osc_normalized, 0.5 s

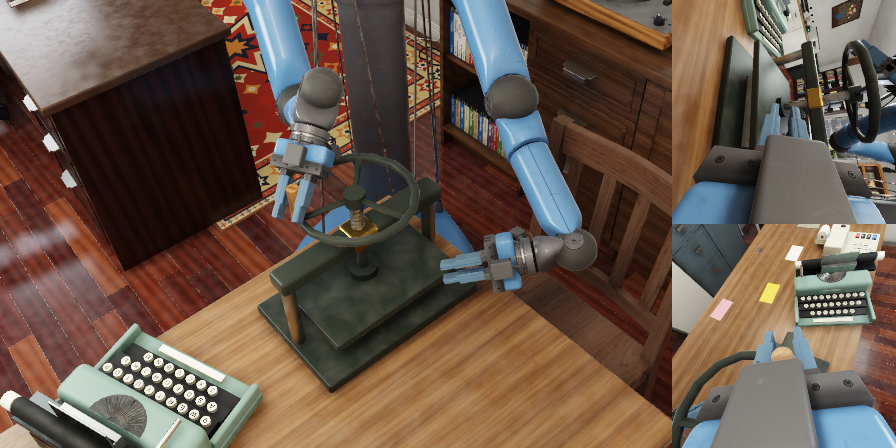R 693 -45 343, 77 -21 -60, -26 -96 0, 27. L 667 224 178, 10 -97 -20, -47 -23 85, 16. Camera 1570 260 1247, -68 -17 -71, -14 98 -11

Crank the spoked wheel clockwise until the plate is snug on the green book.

[-0.017, -0.028, 0.004, -0.004, 0.004, -0.013, 1.00, -0.033, -0.057, 0.033, 0.006, -0.010, -0.009, 0.66]
